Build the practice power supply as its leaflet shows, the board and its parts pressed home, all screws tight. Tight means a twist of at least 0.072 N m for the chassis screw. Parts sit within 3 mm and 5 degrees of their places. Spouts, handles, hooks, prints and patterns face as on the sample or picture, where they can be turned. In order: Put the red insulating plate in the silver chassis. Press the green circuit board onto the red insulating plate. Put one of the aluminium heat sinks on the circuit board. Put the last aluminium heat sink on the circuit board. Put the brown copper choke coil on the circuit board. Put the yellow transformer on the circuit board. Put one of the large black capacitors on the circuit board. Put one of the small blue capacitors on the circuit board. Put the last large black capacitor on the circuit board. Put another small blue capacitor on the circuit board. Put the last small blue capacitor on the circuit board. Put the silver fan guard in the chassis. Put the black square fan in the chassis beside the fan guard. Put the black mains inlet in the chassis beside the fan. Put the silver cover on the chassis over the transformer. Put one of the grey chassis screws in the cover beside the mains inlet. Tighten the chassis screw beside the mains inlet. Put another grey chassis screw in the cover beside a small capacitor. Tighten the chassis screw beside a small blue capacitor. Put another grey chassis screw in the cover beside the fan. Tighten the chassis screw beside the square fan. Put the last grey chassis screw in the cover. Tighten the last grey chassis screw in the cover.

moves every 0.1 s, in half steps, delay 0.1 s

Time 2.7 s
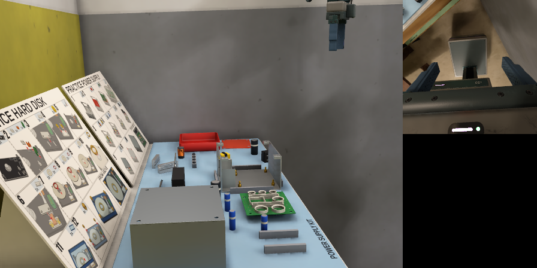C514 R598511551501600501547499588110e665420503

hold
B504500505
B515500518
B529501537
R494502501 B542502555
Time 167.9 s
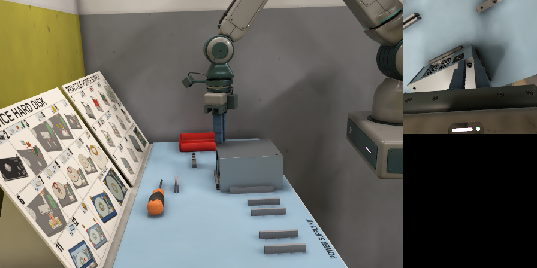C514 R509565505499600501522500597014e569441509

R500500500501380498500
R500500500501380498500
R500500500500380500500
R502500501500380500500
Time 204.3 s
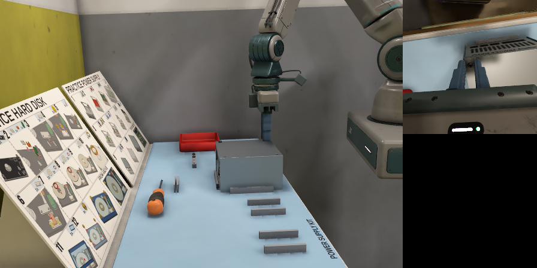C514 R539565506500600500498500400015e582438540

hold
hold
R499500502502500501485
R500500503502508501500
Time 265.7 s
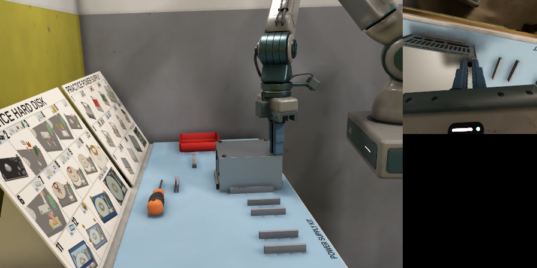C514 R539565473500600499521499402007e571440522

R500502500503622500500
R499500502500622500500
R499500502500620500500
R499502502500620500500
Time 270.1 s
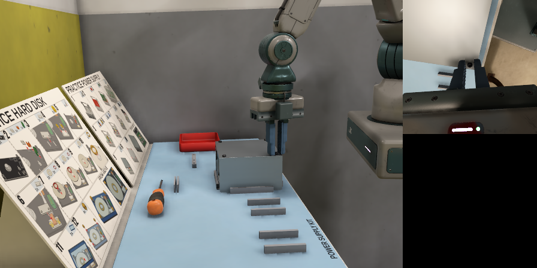C514 R540565473499600500592500538014e588433482

R502500501501380498500
R500500500501382498500
R500500500500382500500
R499500502500380500500
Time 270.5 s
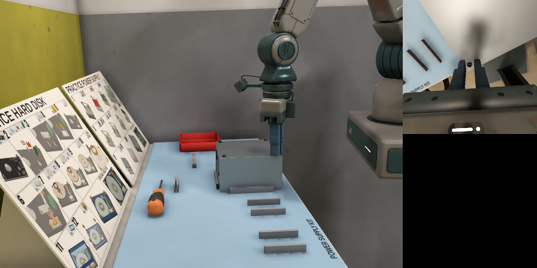C514 R540565473500600501531499595014e585432489

R502500501500380500500
R500500500500380500500
R500500500500380500500
R500500500500380500500
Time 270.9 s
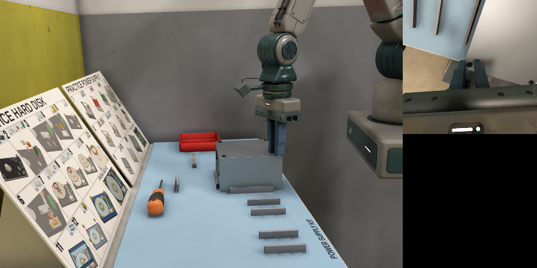C514 R540565473499600500448500585014e582432496

R500500500500380500500
R500500500500380500500
R500500500500380500500
R500500500500380500500
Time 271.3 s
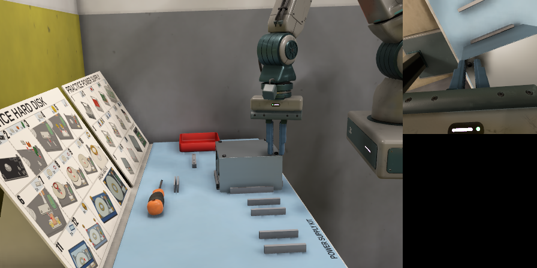C514 R539565473499600500401500515014e579433503

R500500500500380500500
R500500500500382500500
R502500501500382500500
R500500500500380500500
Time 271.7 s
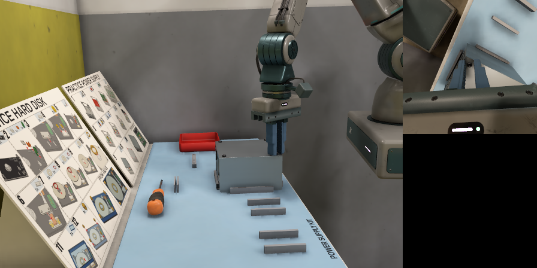C514 R539565473500600500424500435014e576435511

R500500500500378500500
R500500500497380500500
R502500501497388500500
R502500501500428500500
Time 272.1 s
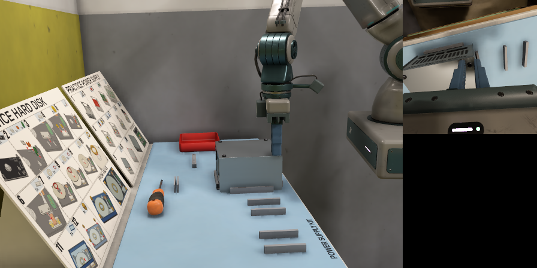C514 R539565473500600499500499400014e572439520

R500500500500472500500
hold
hold
R500500500500502500486
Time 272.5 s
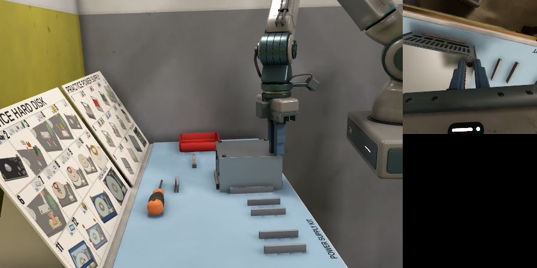C514 R539565473500600499532499405014e571441524

R498500499502508501500
R498500499502548501500
R500500500500592500500
R500500500500616500500
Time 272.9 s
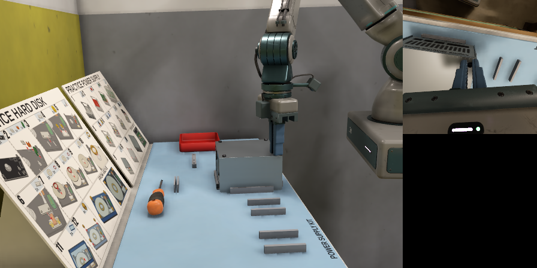C514 R539565473499600500519500402008e571440522

R499500502500620500500
R499500502500620500500
R499500502501620498500
R499500502501620498500
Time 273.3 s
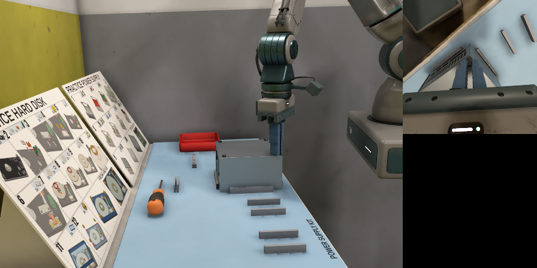C514 R540565473499600499439499420008e575436513

R499500502501620498500
R499500502502620501500
R499500502502620501500
R499500502500620500500
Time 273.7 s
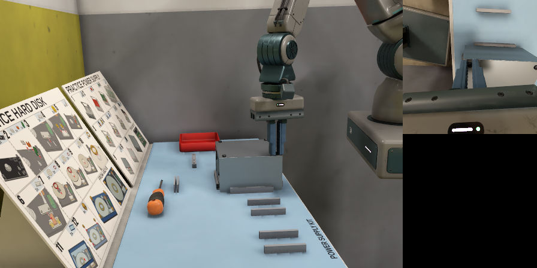C514 R540565473500600499400500495008e579434505

R499500502500620500500
R499500502501620498500
R500500503501620498500
R500500503500620500500
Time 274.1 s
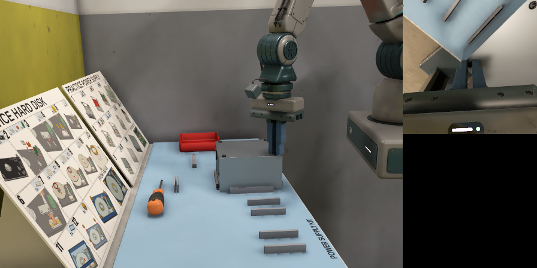C514 R540565473500600500431500573008e581433498

R500500503500620500500
R499500502500620500500
R499500502500620500500
R499500502500620500500
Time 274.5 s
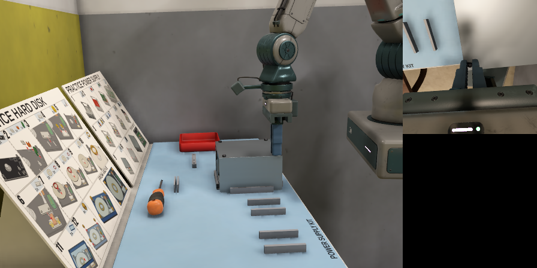C514 R540565473500600500511500599008e584432491

R499500502501620498500
R499500502501620498500
R499500502502620501500
R499500502502620501500
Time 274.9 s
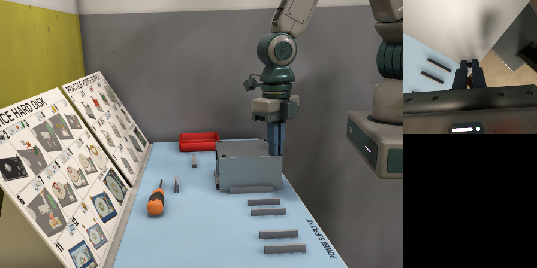C514 R540565473500600500583500556008e587433485

R499500502500620500500
R500500500500620500500
R500500500500620500500
R500500500500620500500
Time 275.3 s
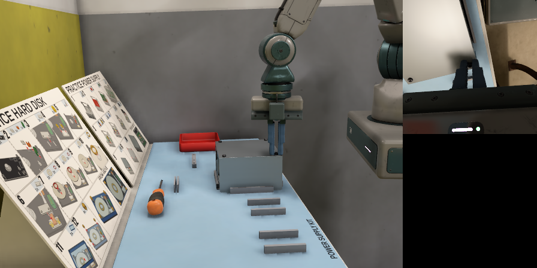C514 R540565473500600500596500473008e589434477

R500500500500620500500
R499500502500620500500
R499500502500612500500
R497500500501572498500
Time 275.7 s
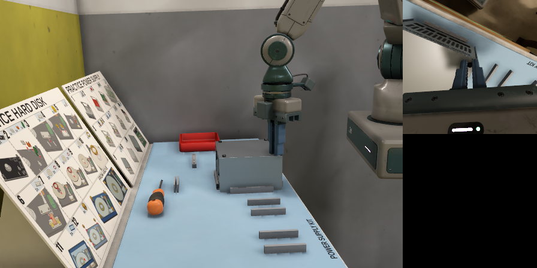C514 R540565473500600500542500409008e592436469

R499500502503528500510
R499500502502504501507
hold
R500500500
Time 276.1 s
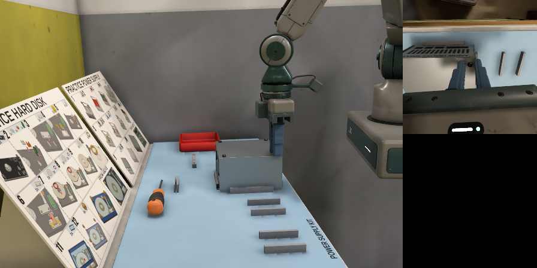C514 R540565473500600501510500401015e594437466

R500500500500490500500
R500500500500450500500
R502500501500408500500
R502500501500386500500
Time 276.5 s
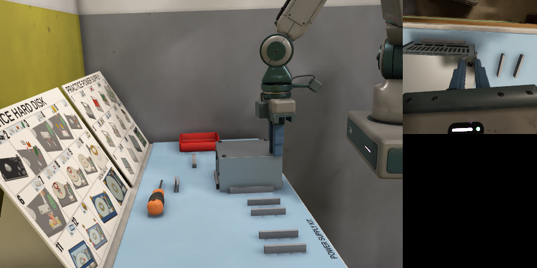C514 R540566473500600501524501403015e593437467

R500500500500380500500
R500498500500380500500
R500498500500380500500
R500500500500382500500
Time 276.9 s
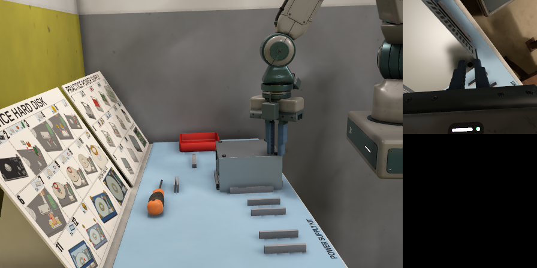C514 R540565473500600500589500454015e590434475

R500500500500382500500
R499500502500382500500
R502500501500382500500
R500500500500380500500
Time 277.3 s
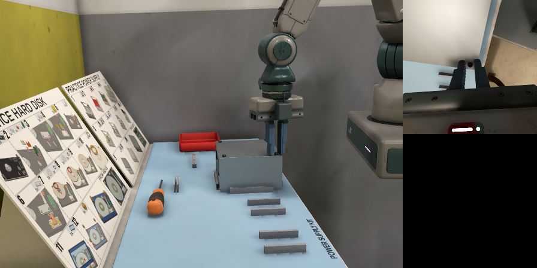C514 R540565473500600500593500536015e588433482

R500500500500380500500
R500500500500382500500
R502500501500382500500
R500500500500382500500
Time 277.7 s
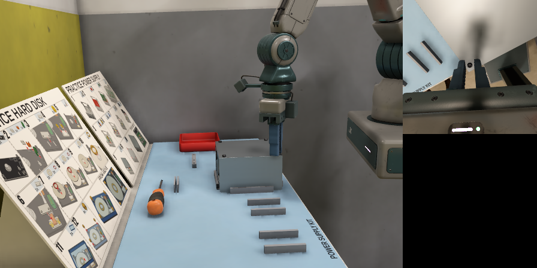C514 R540565473500600500533500594015e585432489

R500500500500382500500
R500500500500380500500
R502500501500380500500
R500500500500382500500
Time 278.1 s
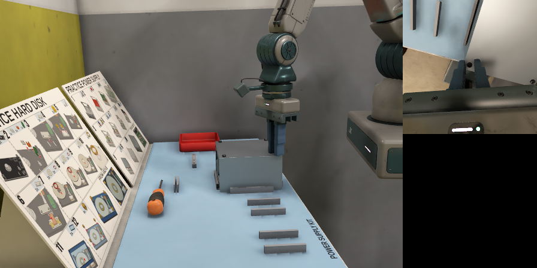C514 R540565473500600500450500587015e582433496

R500500500500382500500
R500500500500382500500
R500500500500382500500
R500500500500382500500
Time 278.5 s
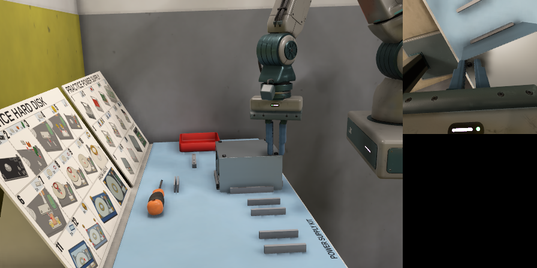C514 R540565473500600500402500519015e579434503

R500500500500380500500
R500500500499380502500
R500500500499382502500
R500500500500382500500
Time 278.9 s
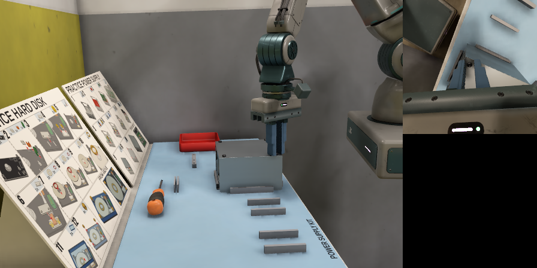C514 R539565473500600500421500438015e576436511

R500500500500382500500
R500500500500382500500
R502500501500388500500
R500500500500428500500
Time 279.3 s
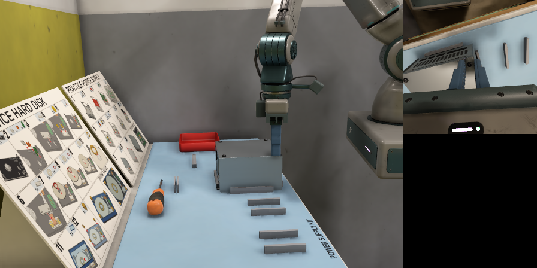C514 R539565473500600500495500400015e572439519

hold
R501500498500496500500
hold
R500500500
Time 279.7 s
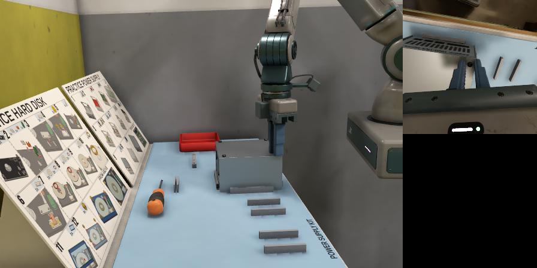C514 R539565473500600500527500404015e570441523

hold
R500500500500500500485
hold
R502500501499508502500
R502500501499548502500
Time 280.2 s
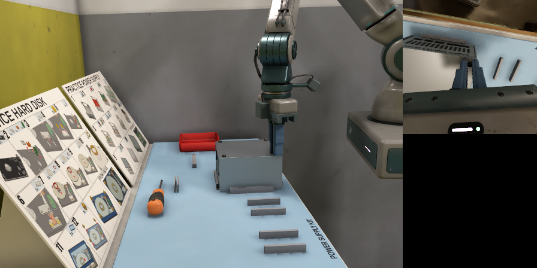C514 R539565473500600500527500404008e570441523

R500500503500590500500
R502500501501612498500
R502500501501614498500
R502500501501614498500
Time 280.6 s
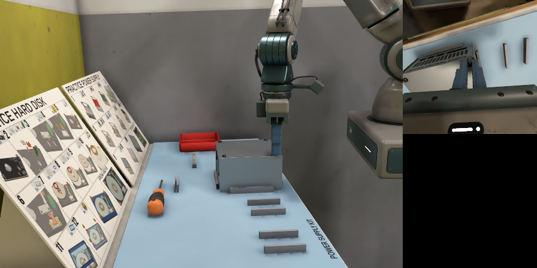C514 R539565473499600500474499403008e573438517

R502500501500614500500
R500500500500616500500
R500500500500616500500
R500500500500614500500
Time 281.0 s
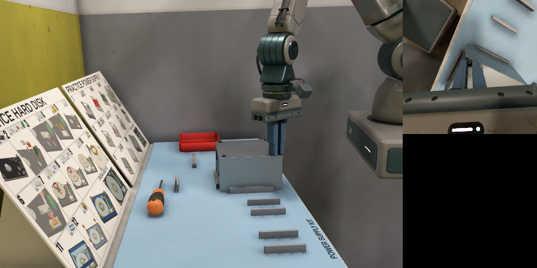C514 R539565473499600500412499453008e577435509

R500500500500614500500
R499500502500616500500
R499500502500616500500
R499500502500614500500
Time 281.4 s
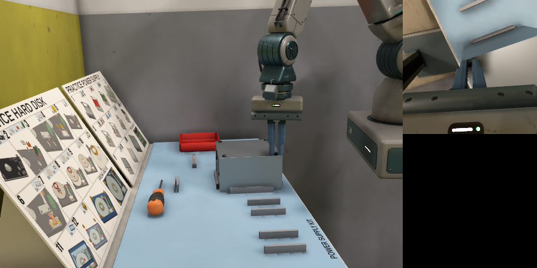C514 R540565473499600500406499534008e580433502

R499500502500614500500
R499500502500614500500
R499500502500616500500
R499500502500616500500
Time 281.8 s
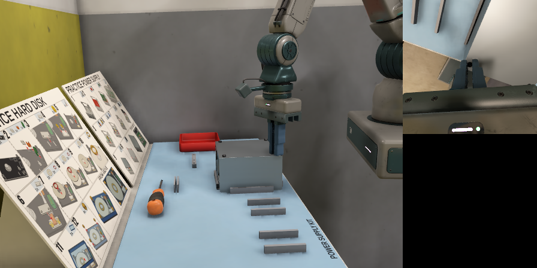C514 R540566473500600500461500592008e583433495

R499500502500614500500
R499500502500614500500
R499500502500614500500
R499500502500614500500
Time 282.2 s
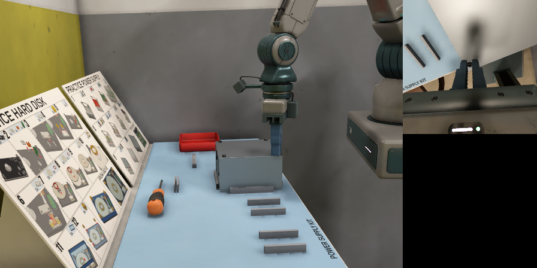C514 R540566473500600500542500591008e585432489

R499500502500616500500
R499498502500616500500
R499498502500614500500
R500498503500614500500
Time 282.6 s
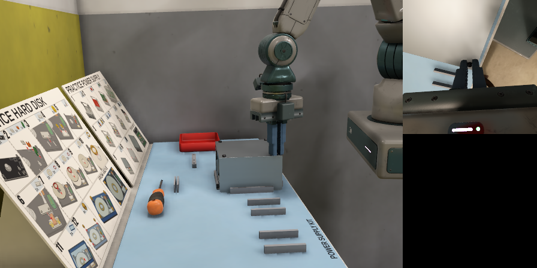C514 R540566473500600500595500530008e588433482

R500498503500614500500
R500500503501614498500
R500500503501614498500
R499498502502612501500
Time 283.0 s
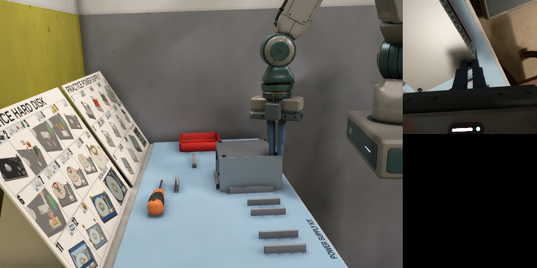C514 R540566473500600500587500451008e590434475

R499498502502604501500
R499498502500586500500
R499498502500564500500
R499498502502538501500
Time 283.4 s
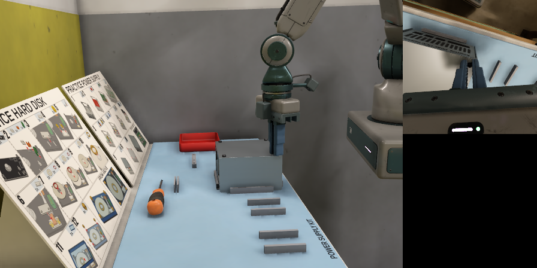C514 R540566473500600500533500405008e593436468

hold
hold
hold
R500500503500504500500
